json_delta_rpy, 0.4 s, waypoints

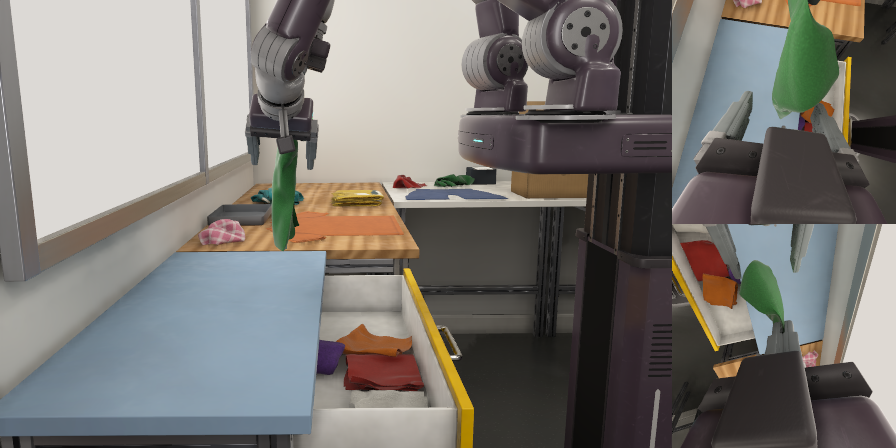R 471 -61 1155, 27 6 -96, 95 11 28, 4. L 474 21 1064, 7 -72 -69, -100 -1 -9, 84. Base. Camera 376 994 1136, 1 -98 -19, -100 -1 -1

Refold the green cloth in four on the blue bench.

{"right": {"position": {"x": 0.0, "y": 0.7, "z": 0.1}, "rotation": {"roll": -0.4, "pitch": 0.8, "yaw": 0.1}}, "left": {"position": {"x": -6.0, "y": -6.0, "z": 12.0}, "rotation": {"roll": -0.4, "pitch": 0.1, "yaw": -0.1}, "grip": 0.89}, "base": {"forward": 0.2, "left": 0.0, "turn_left": 0.0}}
